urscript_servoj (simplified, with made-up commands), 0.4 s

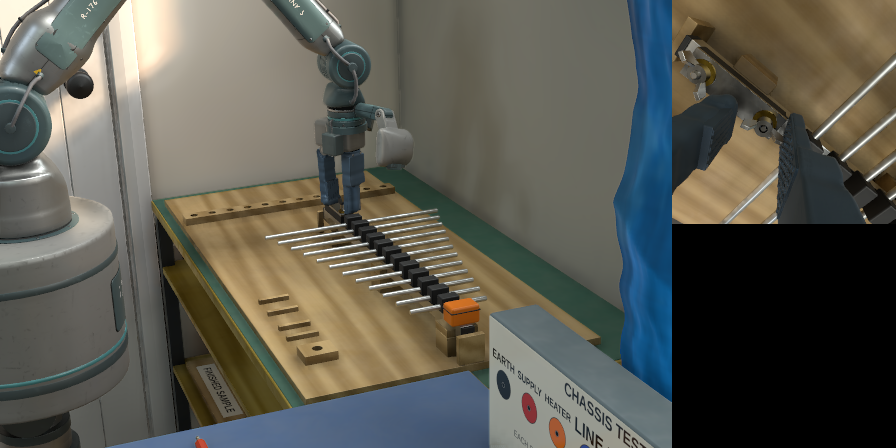R joints -5 37 104 0 39 154, 574 48 94, 0 0 -100, 52 -85 0, 37. Torso joints 147. Base. Camera 177 -1748 707, 19 92 -33, 97 -22 -5
servoj([-0.0902, 0.6531, 1.8118, -0.0037, 0.6748, 2.6859])
rq_move(150)
set_torso([0.147])
set_base([0.000, 0.000, 0.0000])

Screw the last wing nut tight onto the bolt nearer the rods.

servoj([-0.1083, 0.6605, 1.7845, -0.0010, 0.6872, 1.7936])
set_base([0.000, 0.000, 0.0001])
